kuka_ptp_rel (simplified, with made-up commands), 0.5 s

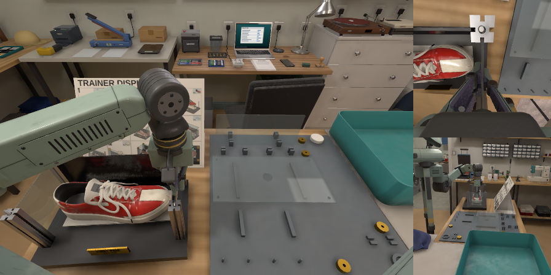R joints -49 104 66 134 63 97 116, 512 -115 132, 0 0 -100, -43 -90 0, 2. Torso joints 618. Base. Head -29 41. Camera 230 -40 535, 66 -36 -66, -48 -88 0

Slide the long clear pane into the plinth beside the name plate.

PTP_REL {A1 0.00, A2 0.04, A3 -0.14, A4 -0.05, A5 -0.11, A6 0.09, A7 0.04}
GRIP(14.6)
